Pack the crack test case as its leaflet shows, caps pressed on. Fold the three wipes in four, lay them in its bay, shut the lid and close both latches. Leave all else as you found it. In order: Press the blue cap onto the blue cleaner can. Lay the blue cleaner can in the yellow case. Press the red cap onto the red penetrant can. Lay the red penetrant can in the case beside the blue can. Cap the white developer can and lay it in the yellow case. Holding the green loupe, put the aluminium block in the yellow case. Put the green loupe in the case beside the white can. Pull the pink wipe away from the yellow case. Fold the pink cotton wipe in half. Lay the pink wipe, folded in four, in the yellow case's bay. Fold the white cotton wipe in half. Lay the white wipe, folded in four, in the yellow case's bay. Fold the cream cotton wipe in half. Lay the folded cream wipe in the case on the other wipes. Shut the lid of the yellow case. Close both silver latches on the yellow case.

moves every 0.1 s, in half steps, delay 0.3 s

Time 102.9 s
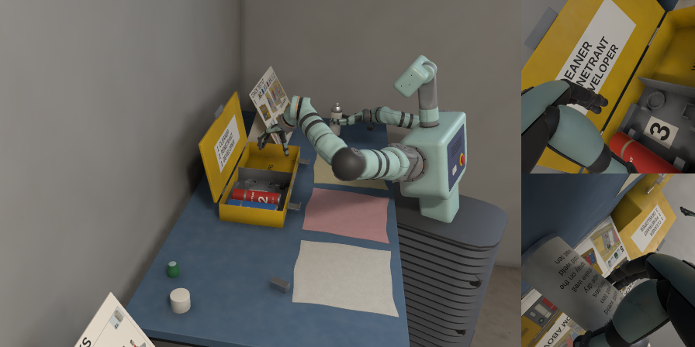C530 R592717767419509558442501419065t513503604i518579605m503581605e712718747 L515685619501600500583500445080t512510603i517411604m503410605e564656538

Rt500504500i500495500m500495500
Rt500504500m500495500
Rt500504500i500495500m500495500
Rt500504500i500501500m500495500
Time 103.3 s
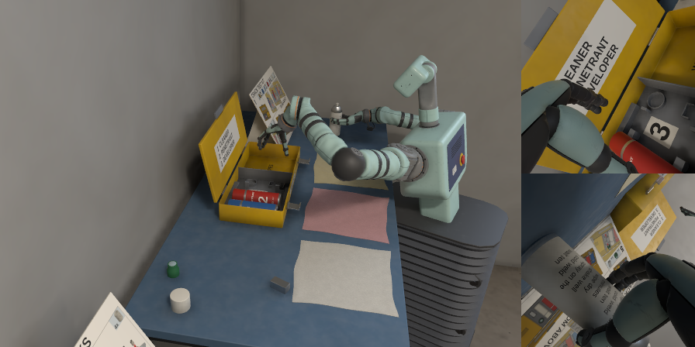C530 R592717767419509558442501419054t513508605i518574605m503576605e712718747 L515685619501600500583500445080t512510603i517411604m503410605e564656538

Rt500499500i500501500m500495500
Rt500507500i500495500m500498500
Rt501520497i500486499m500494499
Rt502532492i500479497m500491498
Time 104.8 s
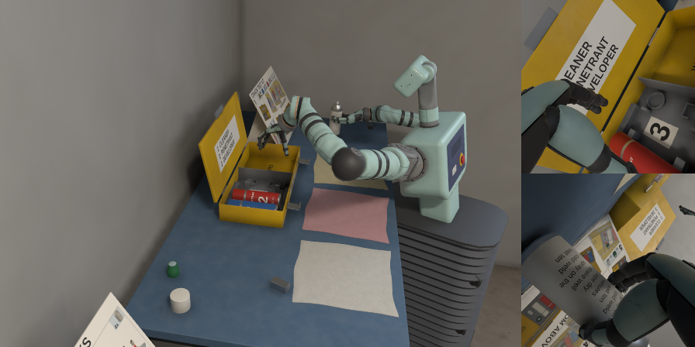C530 R592713767419509558442500419045t514512605i517570605m503570605e713715749 L515685619501600500583500445080t512510603i517411604m503410605e564656538

R488434484t500532490
R485436478
R485442478
R486452480
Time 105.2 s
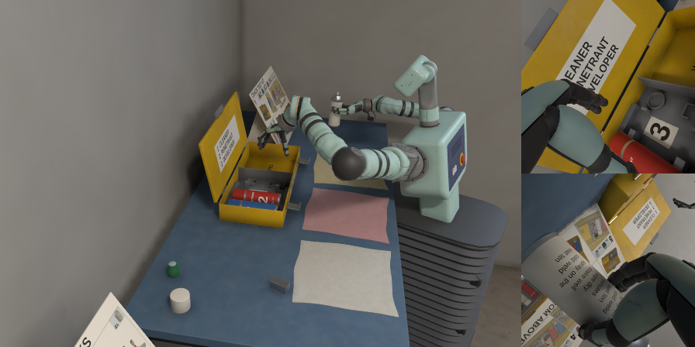C530 R590700765419509558442501419045t514512605i517570605m503570605e711705753 L516685619501600500583500445080t512510603i517411604m503410605e564656538

R490464485
R495478489
R499488494
hold
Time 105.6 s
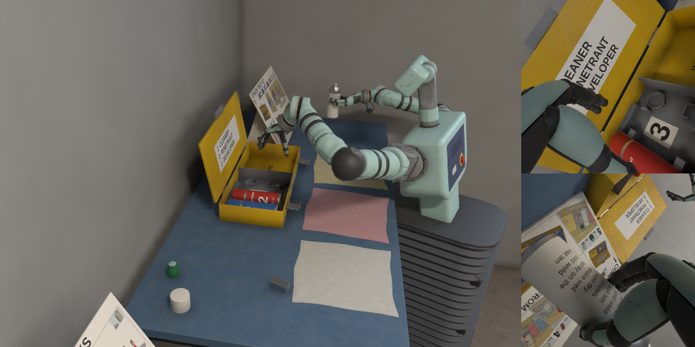C530 R587690761419509558442501419045t513512605i517570605m503570605e705704756 L515685619501600500583500445080t512510603i517411604m503410605e564656538

hold
hold
R497494490
R491492482
R482490469501498502500
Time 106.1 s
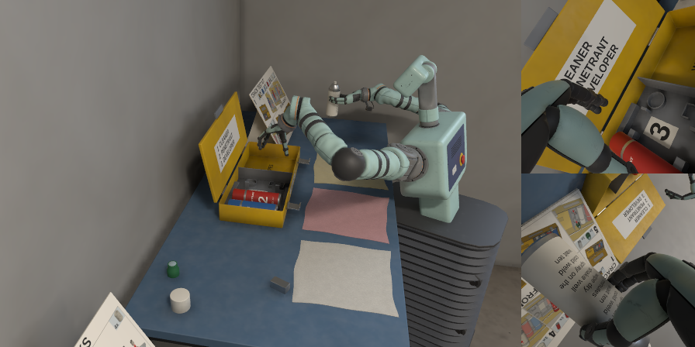C530 R586689760419509558442501419045t513512605i517570605m503570605e705704756 L515685619501600500583500445080t512510603i517411604m503410605e564656538

R474486457
R468482444500498500500e435534503
R464480437
R462480436
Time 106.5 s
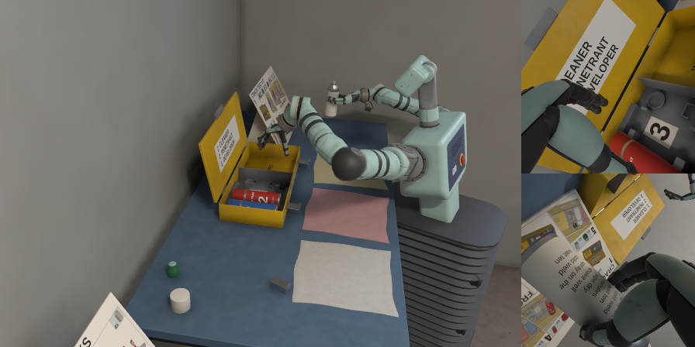C530 R583688756418508557442500418045t513512604i517570605m503570605e698708757 L515685619501600500583500445080t512510603i517411604m503410605e564656538

R462480436500498500500
R466482441
R472484449
R482488464498498501500
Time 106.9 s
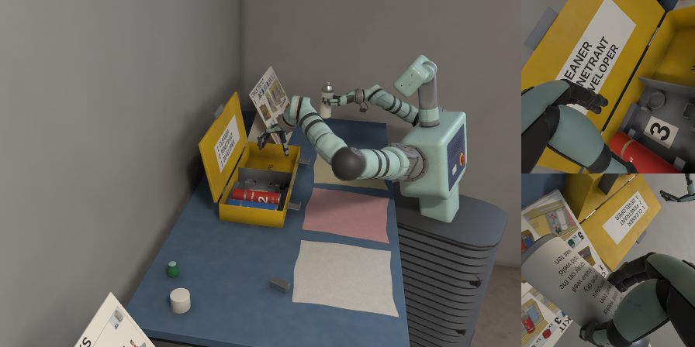C530 R574685743418508557443500418045t513512604i517570605m503570605e681714757 L515685619501600500583500445080t512510603i517411604m503410605e564655538

R490490480
R497494490
Re494508496
hold
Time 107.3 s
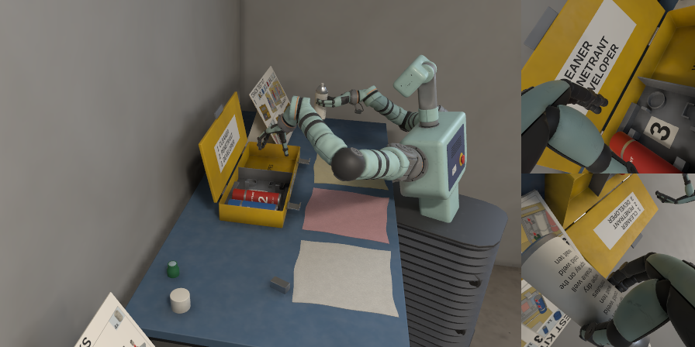C530 R568682733418509556444500417045t513512604i517570605m503570605e671715756 L515686619501600500583500445080t512510603i517411604m503410605e564655538

hold
Re502492504
Re520454522
Re535414534
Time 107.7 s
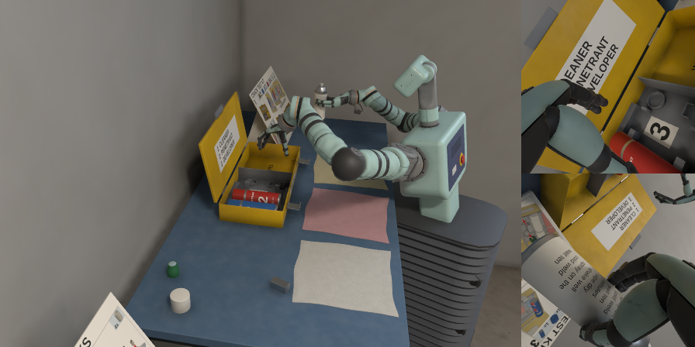C530 R568682732418509556444500417045t513512604i517570605m503570605e670715756 L515685619501600500583500445080t512510603i517411604m503410605e564655538

Re536398531
Re529398522
R502496499e522404513
Re517410507
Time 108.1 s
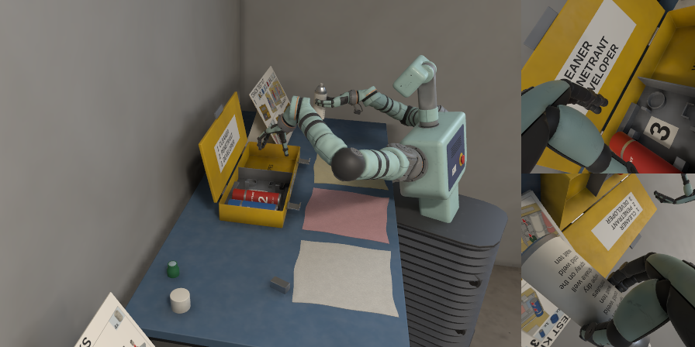C530 R568682732418508556444500417045t513512604i517570605m503570605e676700761 L515685619501600500583500445080t512510603i517411604m503410605e564656538

Re513420503
Re505428497
Re504434496
Re501438493
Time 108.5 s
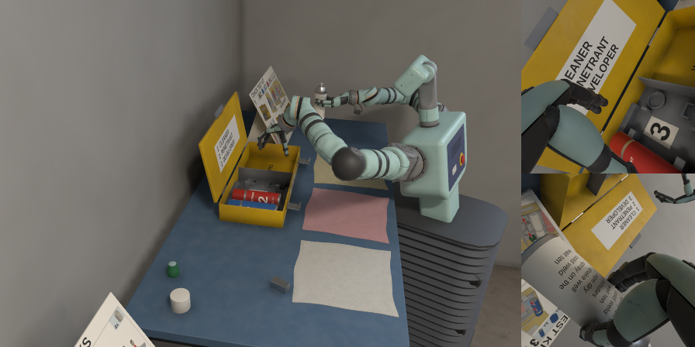C530 R568682732418508556444500417045t513512604i517570605m503570605e680681763 L515685619501600500583500445080t512510603i517411604m503410605e564656538

Re499450494
hold
hold
hold
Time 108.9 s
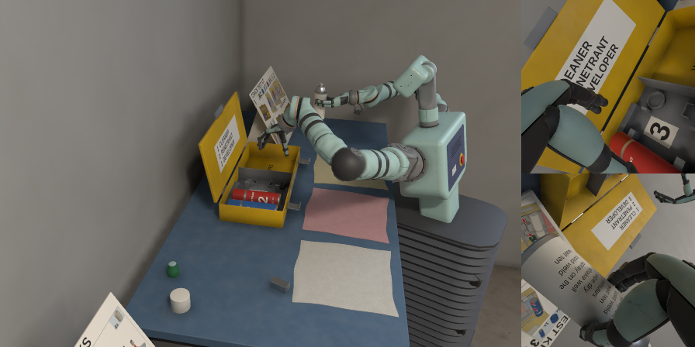C530 R568682732418508556444500417045t513512604i517570605m503570605e681668762 L515685619501600500583500445080t512510603i517411604m503410605e564655538

hold
hold
R504496498 B500503503
B499512509
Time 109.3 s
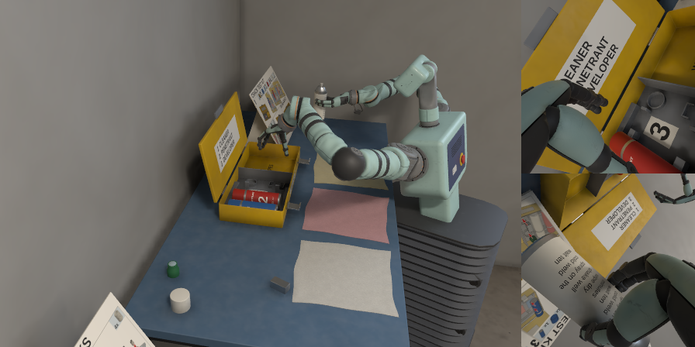C530 R568682733418509556444500417045t513512604i517570605m503570605e681667762 L515685619501600500583500445080t512510603i517411604m503410605e564655538

B498523517
B498534526
B497544534
B495552540
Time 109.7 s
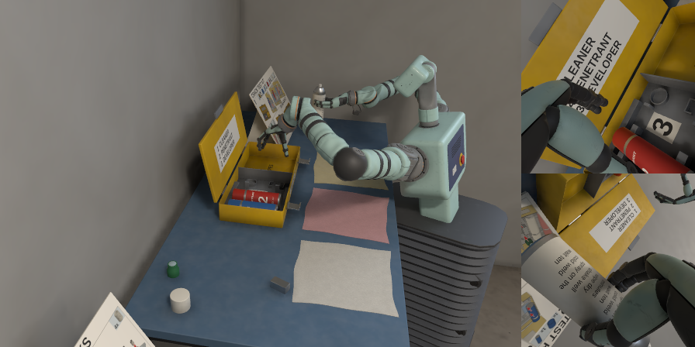C530 R563683727416509554446499416045t513512604i517570605m503570605e675667757 L514685612500600500585500447080t512510603i517411604m503410605e564655531

B494558545
B494563548
B494564549
B494564549
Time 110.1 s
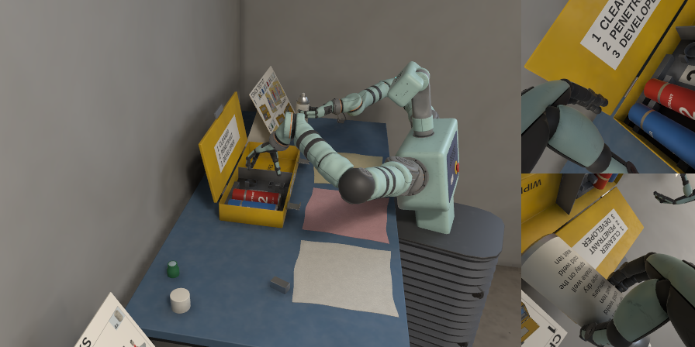C530 R541683692410509543457500410045t513512604i517570605m503570605e649667737 L506686572501600500591500458080t512510603i517411604m503410605e566655499

B494561547
B494556544
B495550538
B497542532
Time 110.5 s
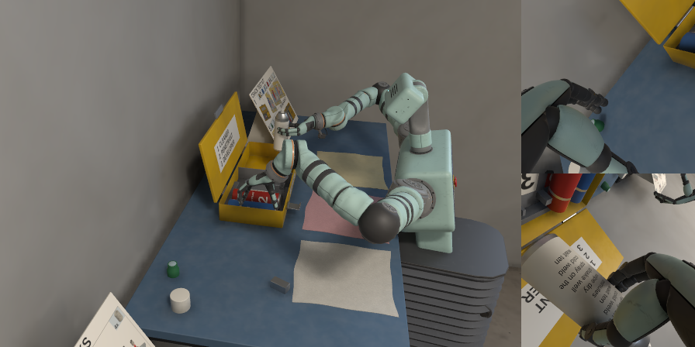C530 R520682647405509529470500404045t513512604i517570605m503570605e620667708 L503686523501600501596500472080t512510603i517411604m503410605e573655460

B498531524
B499520516
hold
hold
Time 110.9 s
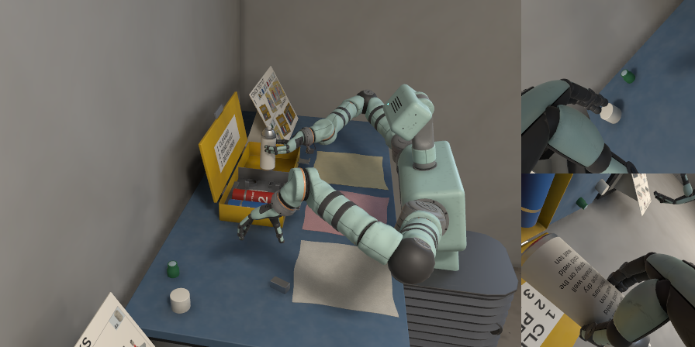C530 R510682615402509520480500402045t513512604i517570605m503570605e604667687 L505686490500600501598500481080t512510603i517411604m503410605e581655435

hold
hold
hold
hold
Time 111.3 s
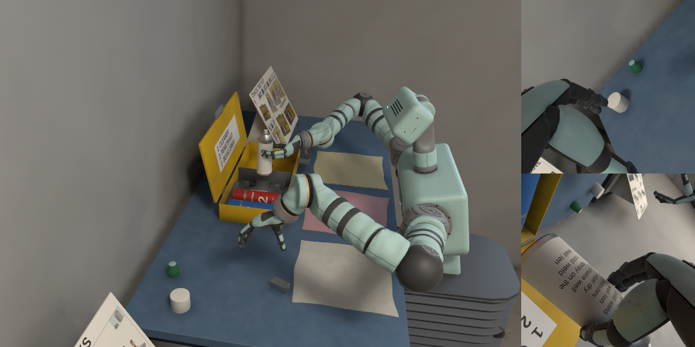C530 R509683613402509519481499402045t513512604i517570605m503570605e602667684 L506685488500600500598500482080t512510603i517411604m503410605e582655433

hold
hold
hold
hold
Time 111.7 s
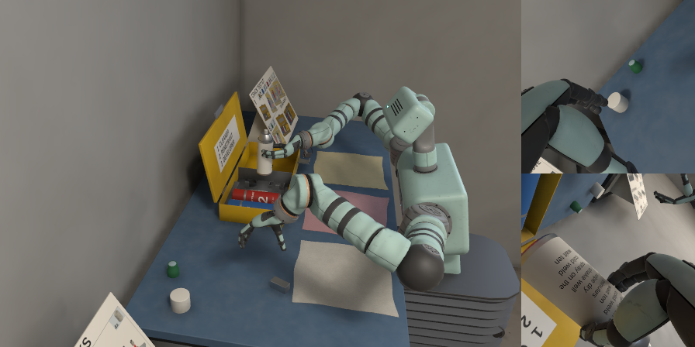C530 R509682612402509519481500402045t513512604i517570605m503570605e601667684 L506686487500600501598500483080t512510603i517411604m503410605e583655433

R503496492 L497500499
R500496482 L490504498
R498498470500498500500 L479508499
R498500456500496500500 L469514500
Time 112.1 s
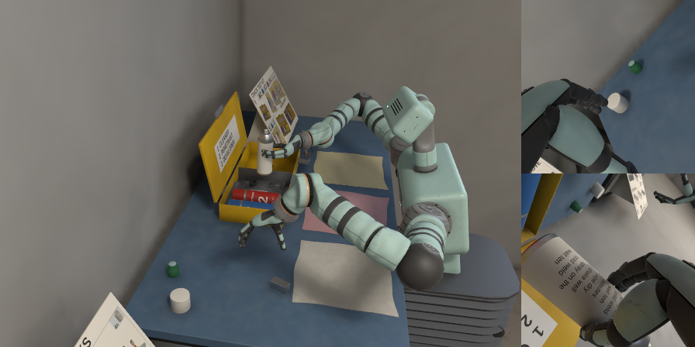C530 R509682612402509519481500402045t513512604i517570605m503570605e601667684 L505686487500600500598500482080t512510603i517411604m503410605e582655433

R496500437500496500500 L458520501
R494500425500494500500 L449526501
R493500419502494499500 L444528499
R495500418502494499500e430504450 L442528500
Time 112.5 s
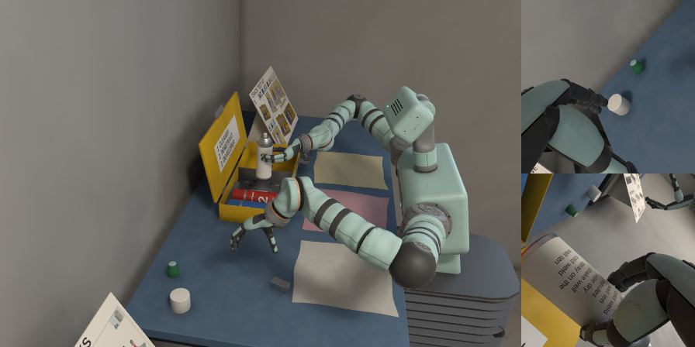C530 R508683602402509517483500401045t513512604i517570605m503570605e592669680 L498689487501600501598499482080t512510603i517411604m503410605e577655435

R495500418500494500500e435506450 L445528501
R496500419500494500500e438508443 L445526501499500503500
R496500419500494500500e443506439 L445526501
R497502421500494500500 L445526503
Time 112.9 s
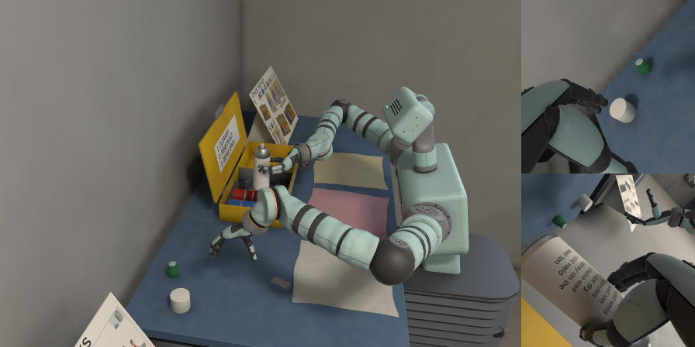C530 R505684584401510512488501401045t513512604i517570605m503570605e577670670 L485696487501600501598499482080t512510603i517411604m503410605e568657439

R495504422500494500500 L445528503
R494506425500494500500 L445528503
R496514433500494500500 L449526501
R499522440500496500500 L453526501
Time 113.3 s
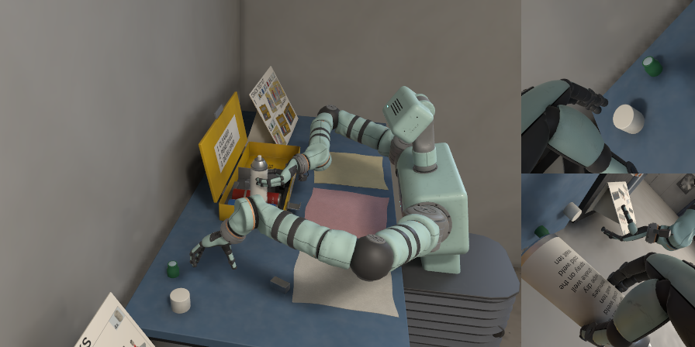C530 R503685565401510508492501400045t513512604i517570605m503570605e565672656 L472703487501600500598499482080t512510603i517411604m503410605e559660445

R499534449500496500500 L461524502
R500544460e481534462 L468526503
R504552471500498500500 L475526503e475516526
R503556479 L479526502
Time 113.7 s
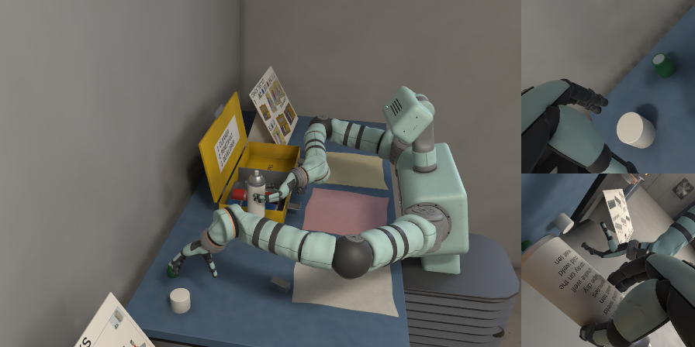C530 R502691551401510505495501400045t513512604i517570605m503570605e558678644 L461710487501600501598499482080t512510603i517411604m503410605e551664452

R504554485 L486522503
R506550490 L492524502
R504540494 L494524501
R503532496t500533490m501488498 L494526501
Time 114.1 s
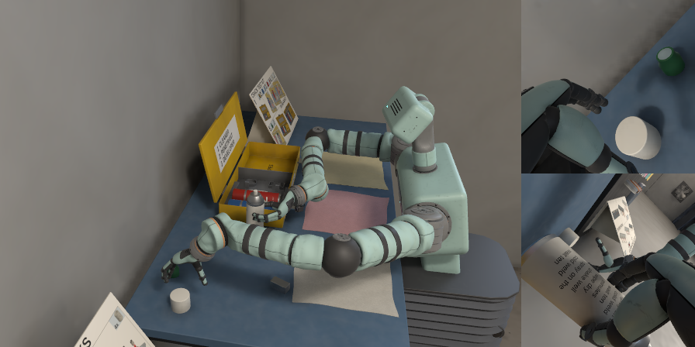C530 R502704546401510505496502400045t513512604i517570605m503570605e556687639 L456717487501600500598500482080t512510603i517411604m503410605e547667455

R504524498 L495526503
R503518501 L496524502
R503514501 L496524502
R503512501 L496524502
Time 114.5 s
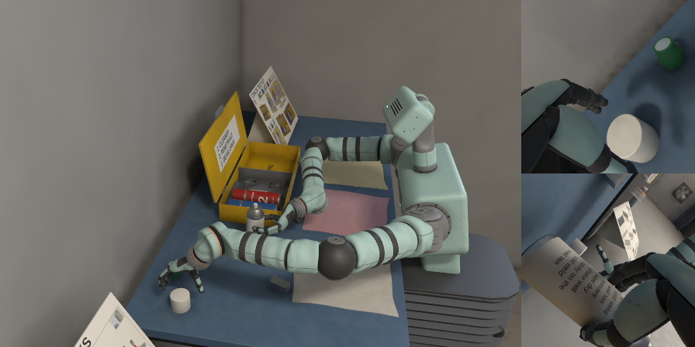C530 R502712544401510504496502400045t512512604i518570605m504571605e557694637 L453723487500600500598500482080t512510603i517411604m503410605e546671457

R503510501 L498520501
R504506503t503532490 L498514501
R504502503e499498498 L501508502
R503500501 L502502504
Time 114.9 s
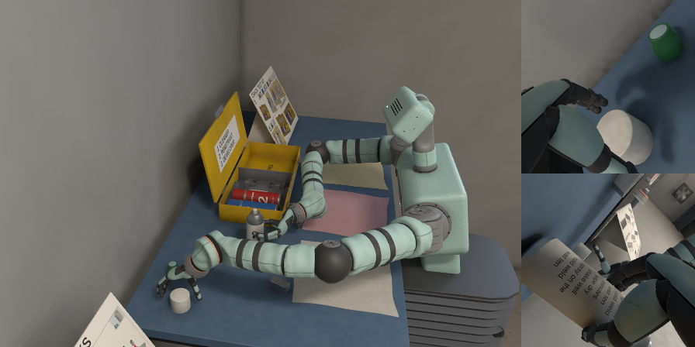C530 R502716544401510504496502400045t511513604i518570605m504571605e557697637 L452729487500600500598500482080t512510603i517411604m503410605e544674458

hold
Rt504533490 L503496501
hold
hold
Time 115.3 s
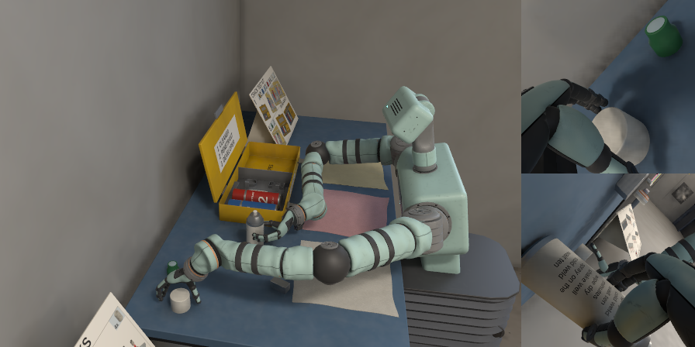C530 R502717544401510504496502400045t511512604i518570605m504571605e557697637 L451731487500600500598500482080t512510603i517411604m503410605e544675459

Lt500498501i500503501m500503500
Rt505533490 Lt500496501i500505501m500505500
hold
Lt500495501i500505500m500505500
Li500505500m500505500
R503498501 Li500505500m500505500
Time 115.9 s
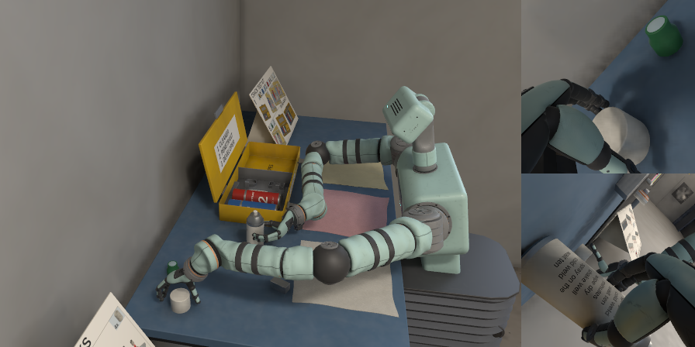C530 R502717544401510504496502400045t511512604i518570605m504571605e557697637 L451731487500600500598500482080t512507604i517416605m503414605e544675459

Rt506533490 Lt501497500i501505500m500505500
Li501505500m500505500
Li500505500m500505500
Lt500499499i500505500m500505500
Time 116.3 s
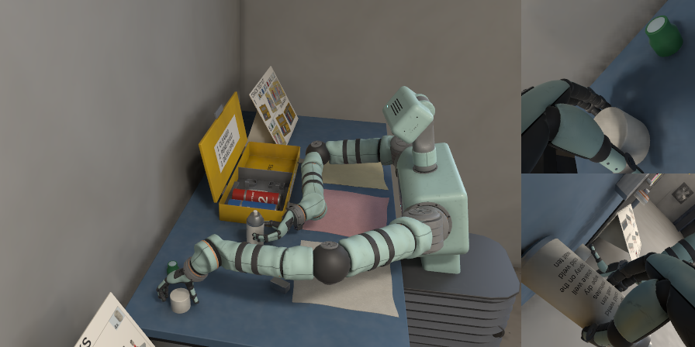C530 R502717544401510504496502400045t511512604i518570605m504571605e557697637 L451731487500600500598500482070t512503605i517422605m503420605e544675459

Lt499497500i500505500m500505500
Lt499496500i500505500m500505500
Lt500496500i500505500m500505500
Lt500496500i500505500m500505500
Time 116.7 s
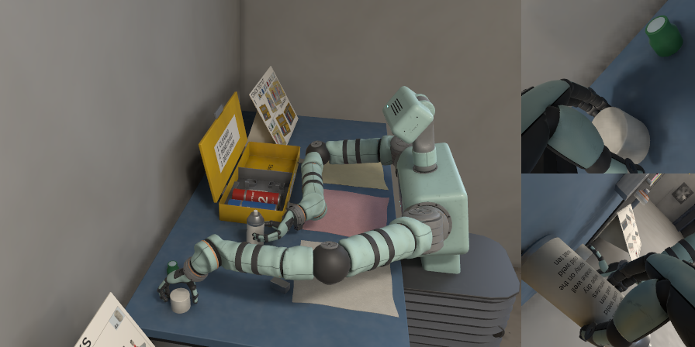C530 R502717544401510504496502400045t513512604i517570605m504570606e557697637 L451731487500600500598500482061t513501605i518428605m503426605e544675459

Lt500496500i500505500m500505500
Lt500496500i500505500m500505500
Lt500496500i500505500m500505500
Lt500501500i500500499m500505500
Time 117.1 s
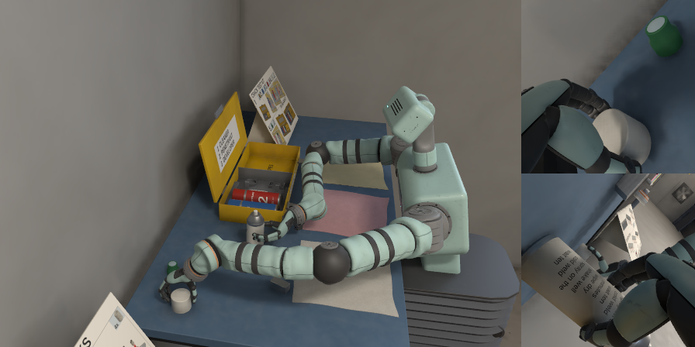C530 R502717544401510504496502400045t513512604i517570605m504570606e557697637 L451731487500600500598500482051t513496605i518434605m503432605e544675459

Li500499500m500505500
Lt500496500i500502500m500501500
Lt500489500i500506500
Lt501483499i500510499m500502499
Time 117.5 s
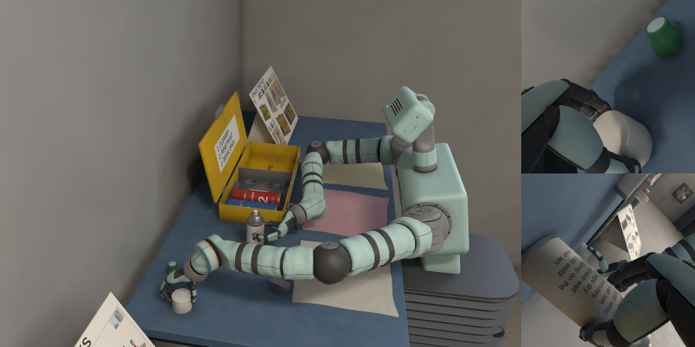C530 R502717544401510504496502400045t513512604i517570605m504570606e557697637 L451731487500600500598500482048t513497605i518435605m503437606e544675459

hold
Lt501485499i499510498m500506498
Li499511498
hold
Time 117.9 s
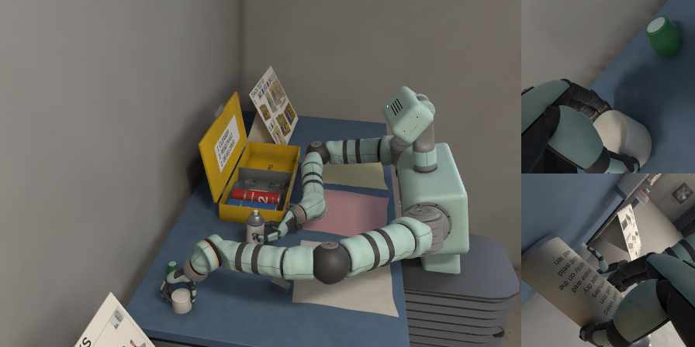C530 R502717544401510504496502400045t513512604i517570605m504570606e557697637 L451731487500600500598500482044t513493605i518436605m503436605e544675459

hold
L504490503
L505482502
L508470503500502500500
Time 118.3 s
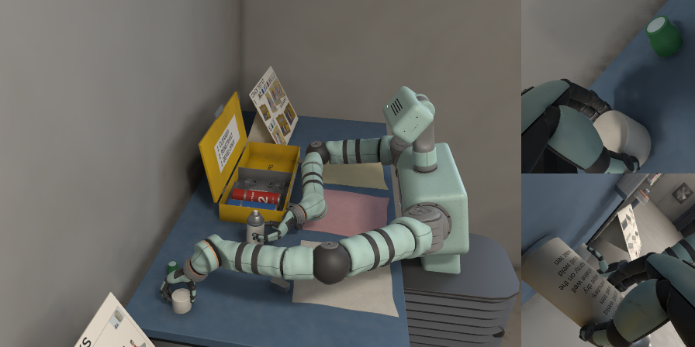C530 R502717544401510504496502400045t513512604i517570605m504570606e557697637 L451731487500600500598500482043t513493605i518437605m503437605e544675459

L510458506
L514444511
L520436517500502500500e504466500
L529440526
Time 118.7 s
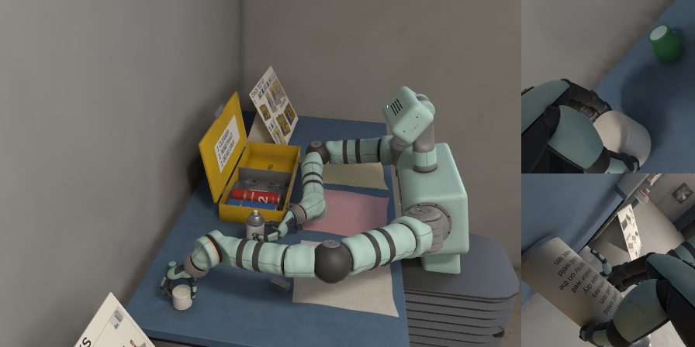C530 R502717544401510504496502400045t513512604i517570605m504570606e557697637 L452725488500600500598500481043t513493605i518438605m503437605e545673458

L534442532500504500500
L537446538500506500500
L540450540500506500500
L542452544500506500500
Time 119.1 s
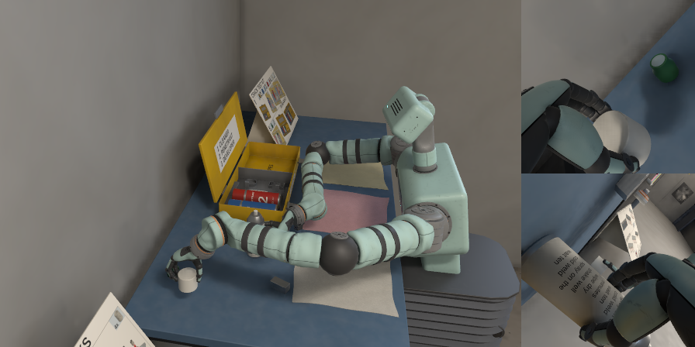C530 R502717544401510504496502400045t513512604i517570605m504570606e557697637 L458713493500600500598500480043t513493605i518438605m503437605e548665456

L543452546499506498500
L545452545499506498500
L544452543500506500500
L543454546502506499500
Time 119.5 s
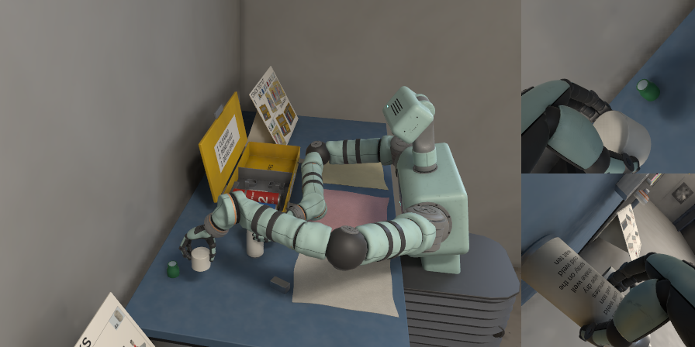C530 R502717544401510504496502400045t513512604i517570605m504570606e557697637 L466703502499600500597501475043t513493605i518438605m503437605e551660454

L543456546501506497500
L543458546499508498500t499486499
L545460549500508500500
L545466551500508500500
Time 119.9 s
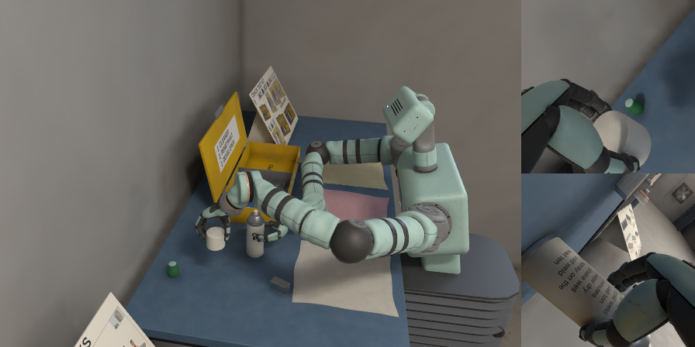C530 R502717544401510504496502400045t513512604i517570605m504570606e557697637 L476693511500600500596500471043t513493605i518438605m503437605e553655454

L545474554500508500500
L544482556500508500500e495480521
L545486558499508498500
L546488557501508497500
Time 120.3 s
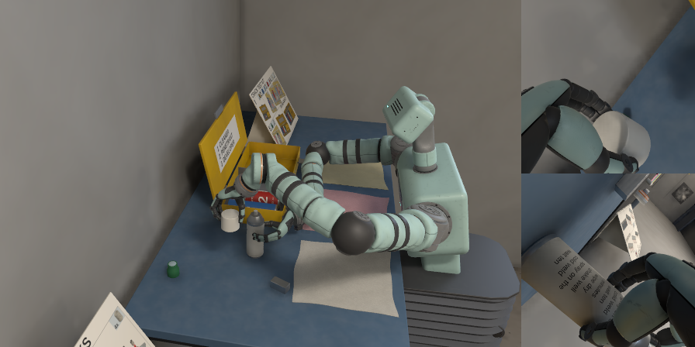C530 R502717544401510504496502400045t513512604i517570605m504570606e557697637 L485686522499600500594501465043t512493605i518438605m503437605e553651456

L545490558502508499500
L541496551500508500500t502486499m501504500
L536500545500506500500
L528506533500504500500
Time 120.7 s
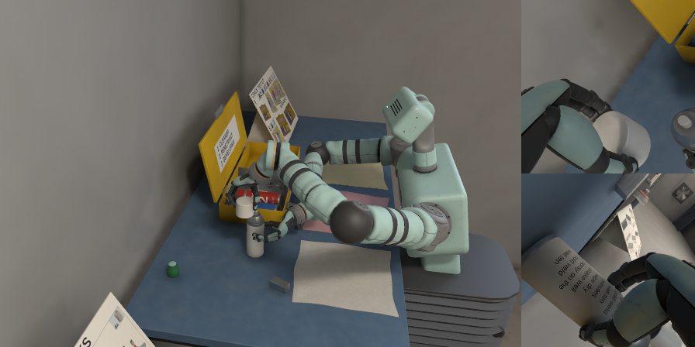C530 R502717544401510504496501400045t513512604i517570605m504570606e557697637 L495685535500600500592500460043t512493605i518438605m503437605e552647460

L520512523
L514516515
L509518509502502499500
L505518506
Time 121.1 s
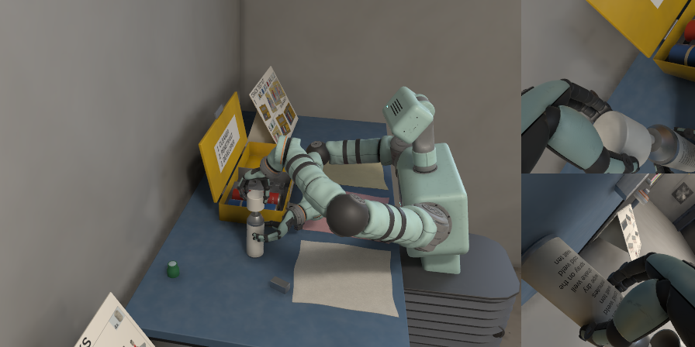C530 R502717544401510504496501400045t513512604i517570605m504570606e557697637 L501686543499600500590500457043t513493605i518438605m504437606e551646463

L504516503500500500500
L503514501
L503514501
L503512501
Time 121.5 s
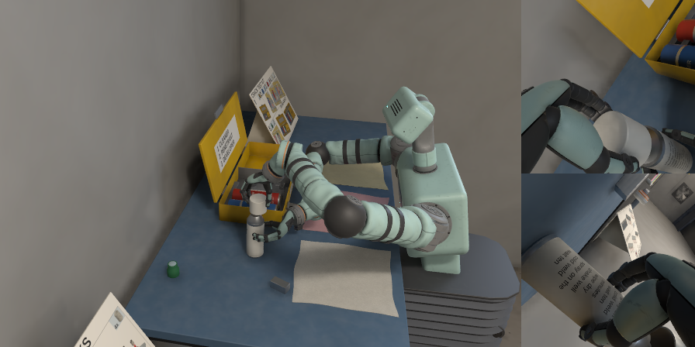C530 R502717544401510504496501400045t513512604i517570605m504570606e557697637 L502691544500600500590500456043t513493605i518438605m504437606e550647464

L503508501
hold
L501500502
hold
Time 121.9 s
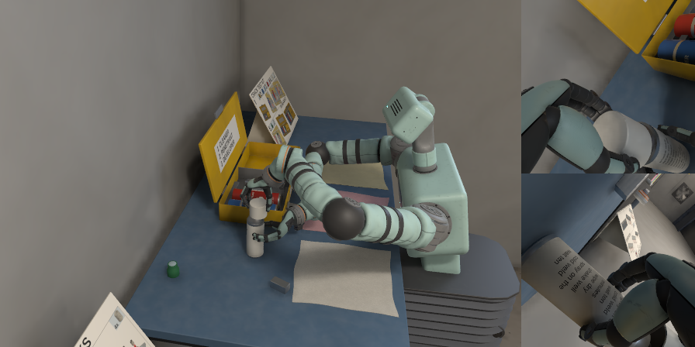C530 R502717544401510504496501400045t513512604i517570605m504570606e557697637 L502694544500600500590500456044t513494605i518437605m504437606e549649463

L503498501
hold
hold
hold
hold
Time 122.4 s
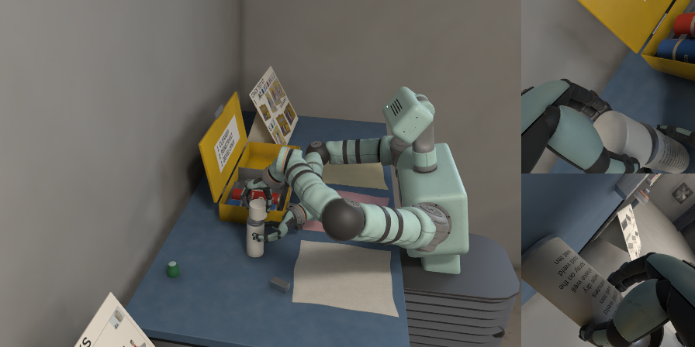C530 R502717544401510504496501400045t513512604i517570605m504570606e557697637 L502695544500600500590500456045t513494605i518437605m504436606e549649463

L501498502
L499500503
L500500504498500501500
L498500505
L497500504499500503500
L497502504
L499502503
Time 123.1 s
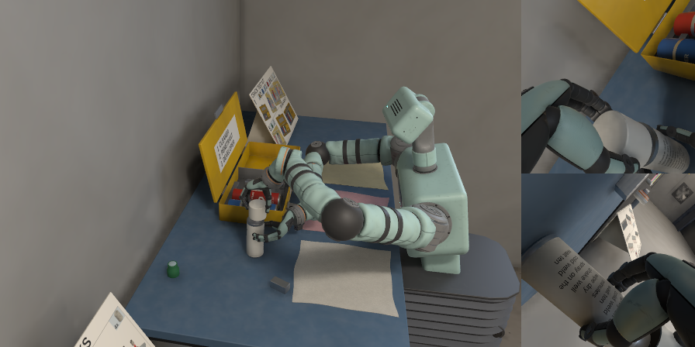C530 R502717544401510504496501400045t513512604i517570605m504570606e557697637 L501695544500600499590500456045t513494605i518437605m504436606e548649464

L501502502
L501502502
L503502501
L503504501
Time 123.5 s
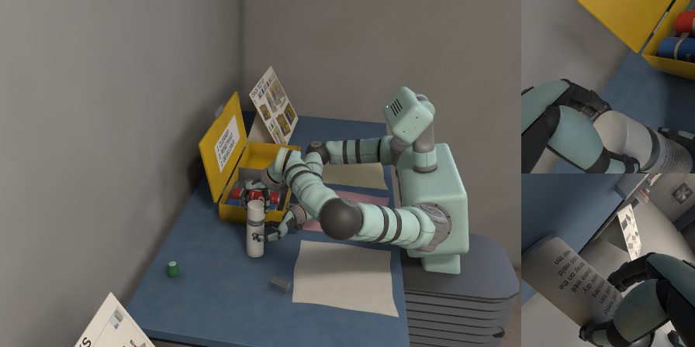C530 R502717544401510504496501400045t513512604i517570605m504570606e557697637 L500696545499600499590501457045t513494605i518437605m504436606e548650465

L503504501
L503502501
L503502501
L501504502
